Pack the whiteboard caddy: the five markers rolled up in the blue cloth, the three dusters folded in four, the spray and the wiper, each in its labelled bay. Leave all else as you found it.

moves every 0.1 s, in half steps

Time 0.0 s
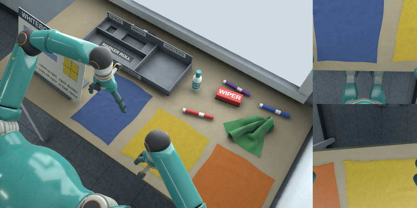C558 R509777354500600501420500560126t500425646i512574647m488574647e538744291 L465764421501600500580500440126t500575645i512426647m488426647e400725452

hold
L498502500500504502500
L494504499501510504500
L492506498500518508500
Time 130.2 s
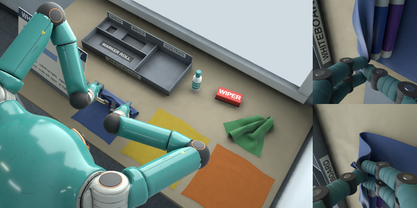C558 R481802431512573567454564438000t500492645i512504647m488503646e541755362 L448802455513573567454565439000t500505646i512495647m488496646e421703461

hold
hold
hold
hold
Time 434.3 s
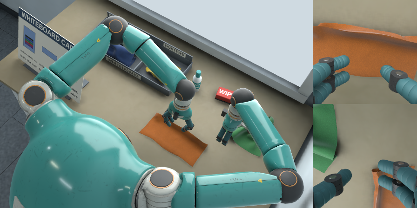C558 R577783394499600498440498420034t500474646i512525647m488525647e593718325 L531790409498600499584501445040t500529645i512472647m488472646e474705449

R507492498505500497500 L501500488503518497500
R505496497
L500500500500502498500
hold
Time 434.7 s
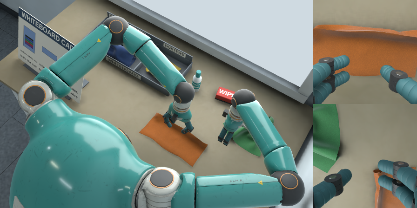C558 R578783394500600500440500420034t500474646i512525647m488525647e593717323 L531790408500600500580500440040t500529645i512472647m488472646e475705448

L500500500
L500502500
L502516500
L503534503
L503550505
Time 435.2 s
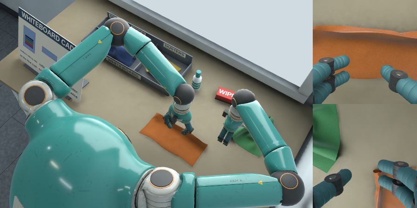C558 R578783394500600499440500420034t500474646i512525647m488525647e593717323 L531794408500600500580500440040t500529645i512472647m488472646e476707448

L503558503
L503554503
L503542503e510522494
L500536500e508516494
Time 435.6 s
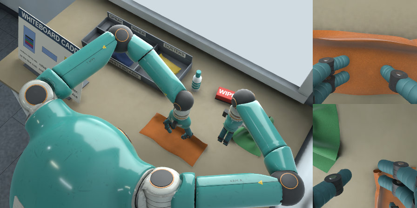C558 R578783394500600499440500420034t500474646i512525647m488525647e593717323 L532806409500600500580500440040t500529645i512472647m488472646e478714447

L500528500
L500524500
L500518500
L500510500
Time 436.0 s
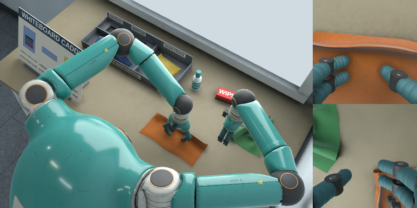C558 R577783394500600499440500420034t500474646i512525647m488525647e593717323 L532811409500600500580500440040t500529645i512472647m488472646e479717446

hold
hold
L500506500
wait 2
Lt500496500i500505500m500504500
hold
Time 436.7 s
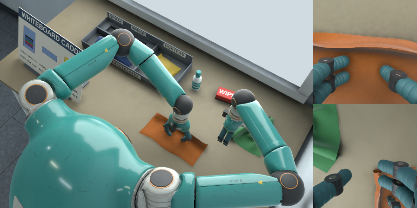C558 R577783394500600499440500420034t500474646i512525647m488525647e593717323 L532811409500600501580500440037t500528645i512473646m488473646e479717446

Lt500496500m500504500
Lt500496500i500505500m500504500
Lt500496500m500504500
Lt500496500i500504500m500504500
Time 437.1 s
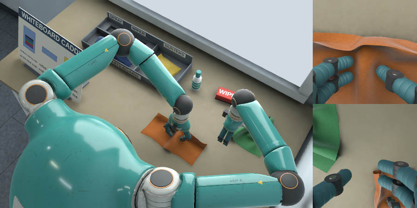C558 R577783394500600499440500420034t500474646i512525647m488525647e593717323 L532811409500600501580500440028t500523645i512478646m488478646e479717446

Lt500496500i500504500m500504500
Lt500496500i500504500m500504500
Lt500496501i500504501m500504501
Lt500496501i500504501m500504501
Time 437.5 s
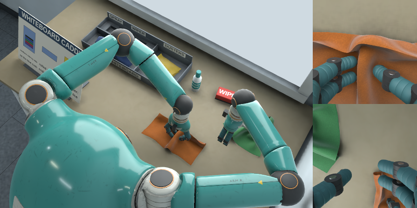C558 R577783394500600500440500420034t500474646i512525647m488525647e593717323 L532811409500600500580500440020t500519645i512482646m488482646e479717446

Lt500496500i500504500m500504500
Lt500495500i500505500m500505500
Lt500495500i500505500m500505500
Lt500495500i500505500m500505500
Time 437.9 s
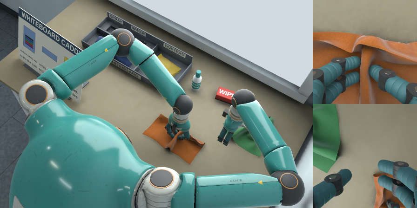C558 R577783394500600499440500420034t500474646i512525647m488525647e593717323 L532811409500600500580500440010t500514646i512487647m488487647e479717446

Lt500495500i500505500m500505500
Lt500499500i500505500m500505500
Lt500501500i500505500m500505500
Li500505500m500506500
Li500506500m500506500
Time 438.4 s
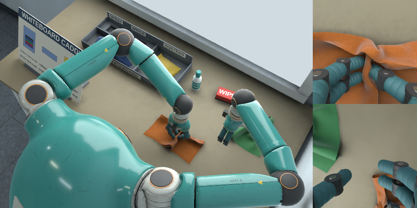C558 R577783394500600499440500420034t500474646i512525647m488525647e593717323 L532811409500600500580500440004t500513645i512492647m488491647e479717446

Li500506500m500506500
Li500506500m500501500
Lt500494498i500504498m500505498
Lt500484493i500511494m500513494
